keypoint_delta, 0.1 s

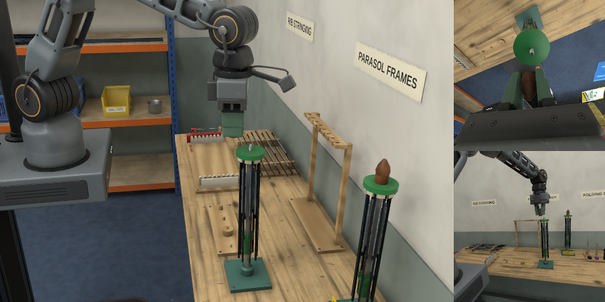R 13 306 796, 0 100 -1, -8 -1 -100, 22. Camera 654, 0 41 91, 100 0 0

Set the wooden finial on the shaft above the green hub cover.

R507500497499500478502500522
